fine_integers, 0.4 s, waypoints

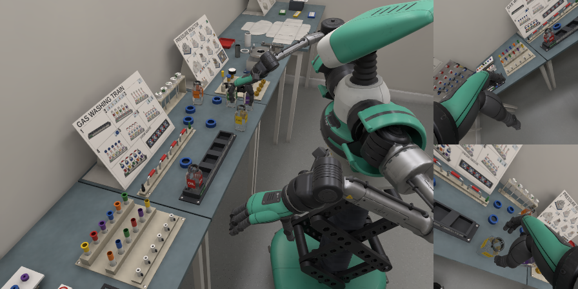R 378 -367 143, 0 0 -100, 91 -42 1, 65, tips 15 7 124, 24 86 125, 6 87 125, -10 40 66, -22 39 60. L 378 433 298, -1 0 -100, -94 34 1, 96, tips 15 12 123, 21 -106 124, 4 -106 125, -13 -107 122, -28 -104 102. Base. Camera 469 911 908, 1 -79 -62, -100 0 -2
37763,-36705,14268,26408,16903,10,6501,1498,661,12422,2367,8650,12516,605,8674,12489,-990,4036,6617,-2151,3938,5963,37797,43259,29797,18009,-25627,-37,9600,1511,1201,12308,2106,-10573,12421,399,-10627,12528,-1252,-10684,12157,-2815,-10442,10219,0,0,0

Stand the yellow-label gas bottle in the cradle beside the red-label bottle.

37797,-36710,13268,26407,16900,4,6103,1498,1061,12422,2367,8350,12516,605,8374,12489,-995,4069,6545,-2097,3951,5868,37762,43265,29809,18011,-25629,-33,9600,1511,1201,12308,2107,-10572,12421,399,-10627,12528,-1252,-10684,12157,-2815,-10442,10219,-13,-8,0
